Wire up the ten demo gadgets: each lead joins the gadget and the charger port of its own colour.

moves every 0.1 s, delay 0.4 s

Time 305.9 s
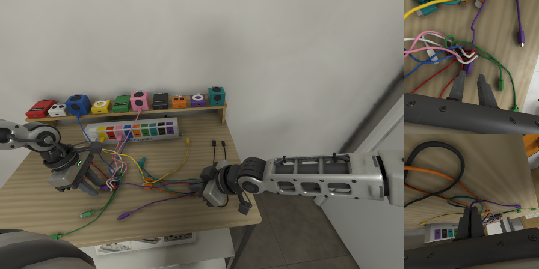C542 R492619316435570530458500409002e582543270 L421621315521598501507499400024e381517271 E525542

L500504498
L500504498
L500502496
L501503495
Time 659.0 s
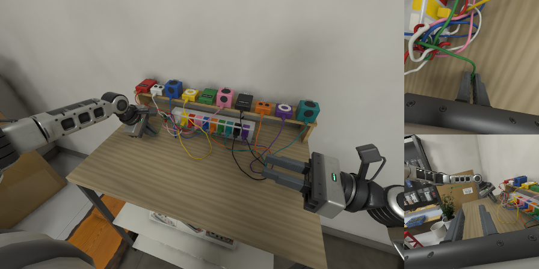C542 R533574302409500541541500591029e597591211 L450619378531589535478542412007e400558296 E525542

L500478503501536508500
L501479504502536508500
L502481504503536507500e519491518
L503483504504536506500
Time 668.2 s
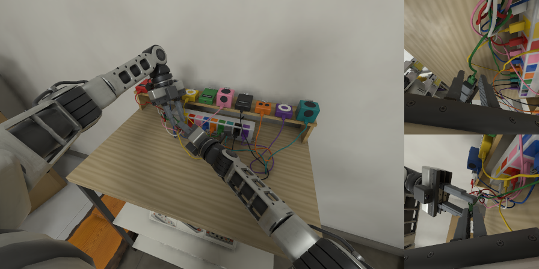C542 R482596362436500577521596517007e548583256 L480596365530588464577500564029e434552318 E525542

hold
hold
hold
L500500500500500500471
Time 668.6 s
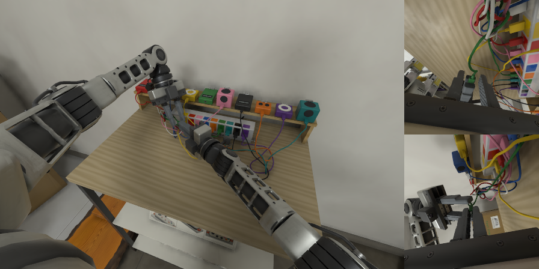C542 R482596363436500577500600500007e548582257 L480596365530588464577500564029e434552318 E525542

hold
hold
hold
hold
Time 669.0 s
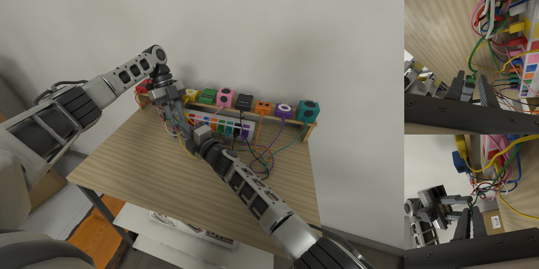C542 R482596363436500577500600500007e548583256 L480596365530588464577500564018e434552318 E525542

hold
R501500500500501500522
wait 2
R500500500
R501500499
R502500497
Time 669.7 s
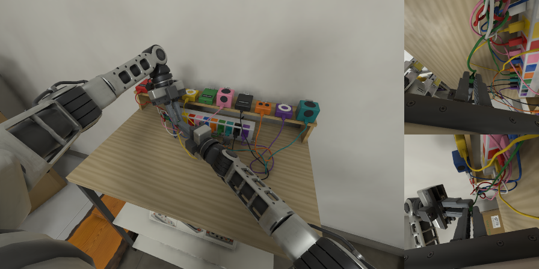C542 R482596362436500577500600500021e548583256 L480596365530588464577500564011e434552318 E525542

R507500491
R514498483
R522497474502500497500 L501499502500496500500
R529494466505500493500 L502499505500489501500
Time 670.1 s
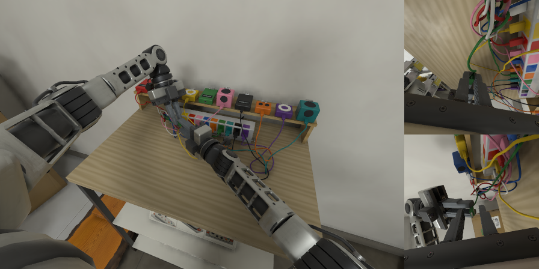C542 R482596362437500577500600500029e549583256 L480597365530588464577500564011e434552318 E525542

R532492461510500487500 L503498507500480500500
R533489461516500480500 L504498509500473500500
R532487463520500475500 L504498511500469500500
R531487466521500473500 L504498511500467500500
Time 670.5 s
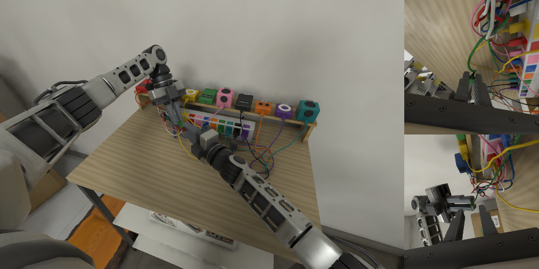C542 R489595353437501578503600502029e566588249 L480596365532588465574500567011e434552318 E525542

R530487468521500473500 L503498510500467500500
R529486468522500473500 L503499510500467500500
R530485468522500473500 L503499510500467500500e482502491
R531485469521501473500 L503499510500467499500e484501492
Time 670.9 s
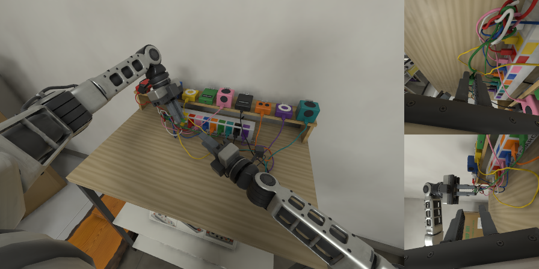C542 R504590337438501578533591524029e589585239 L482595370543588481541500591011e426555315 E525542

R531484468521501473500 L502500510500467499500e487500493
R533482466522500473500 L502500510500467500500
R533482467520500475500 L502500510500467500500
R530485470516500479500 L503500510499466500500
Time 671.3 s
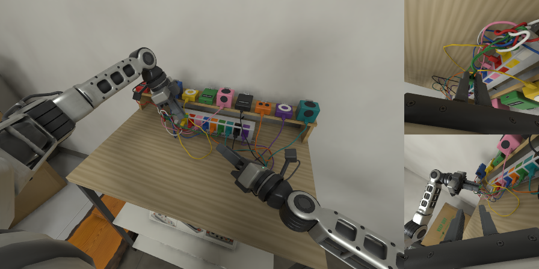C542 R517584323439501579564560548029e606575230 L483595374546588504493500600011e418556311 E525542

R523487477512500485500 L502500511499466500500
R516491484508500490500 L502500512500467500500
R509495491505500494500 L502501512500469500500
R504498497 L502501512500472499500
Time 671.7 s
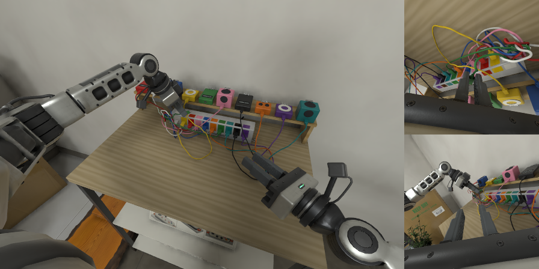C542 R531578308440501580579517559029e617565214 L484595378540588525447500585011e416557310 E525542

L502501511500477499500
L501501508500484500500
L501501504500491500500
L500500502
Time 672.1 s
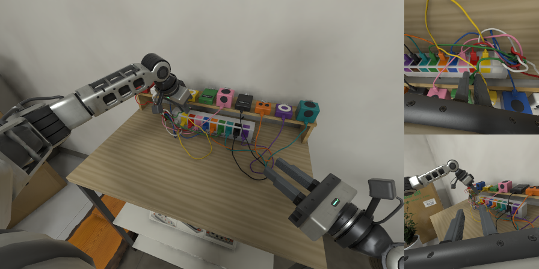C542 R537575302441500580580500559029e620563207 L485595383524588540414500551011e421558312 E525542

L500500501500499500500
L500500500
hold
hold
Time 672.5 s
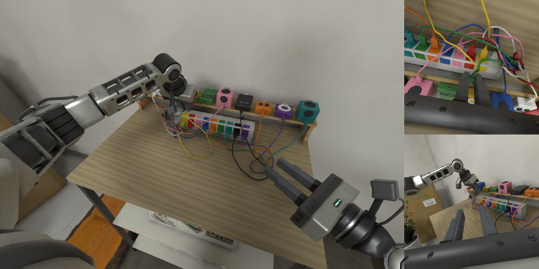C542 R537574302441500580580500559029e620563207 L485596386515588545405500532011e425559313 E525542

hold
L501500500
L503500501
L505500502
L505501502
L505501501
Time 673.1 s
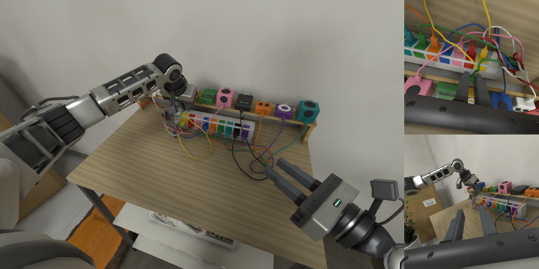C542 R537574302441500580580500559029e620563207 L485596386515588545405500532011e425559313 E525542

L505500501
L505500502
L505501502
L505501502
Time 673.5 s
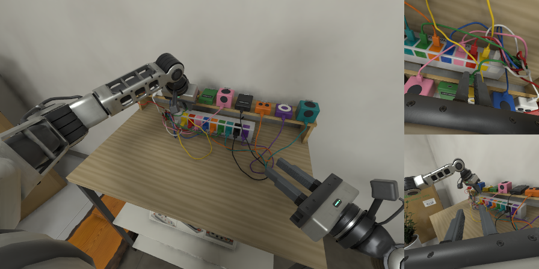C542 R537574302441500580580500559029e620563207 L487596387515588545405500532011e427559314 E525542

L504500502
L504500501
L505500501
L505501502
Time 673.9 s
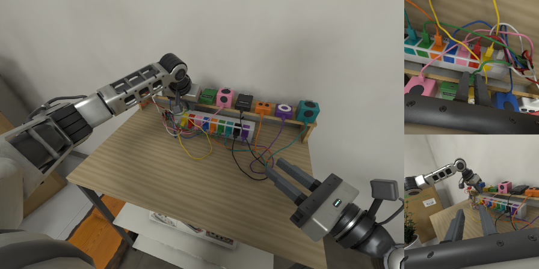C542 R537574302441500580580500559029e620563207 L489596388515588545405500532011e429559314 E525542

L505501502
L505501501
L505500501
L504501502
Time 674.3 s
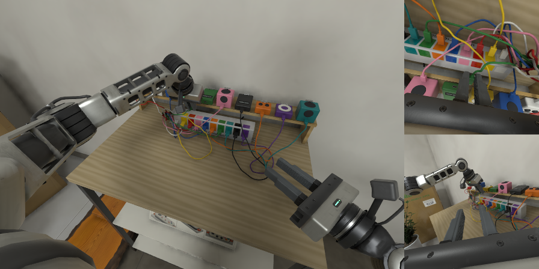C542 R537574302441500580580500559029e620563207 L491596388515588545405500532011e431559315 E525542

L504501502
L505501501
L505500501
L505500502
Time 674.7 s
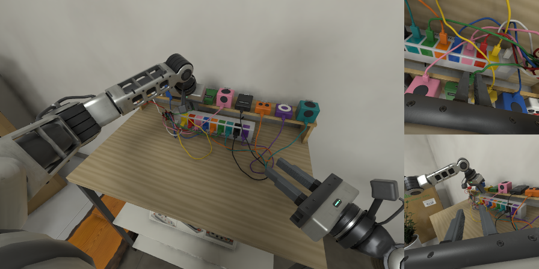C542 R537574302441500580580500559029e620563207 L493597389515588545405500532011e433559315 E525542

L505501502
L505501502
L504501502
L504501501
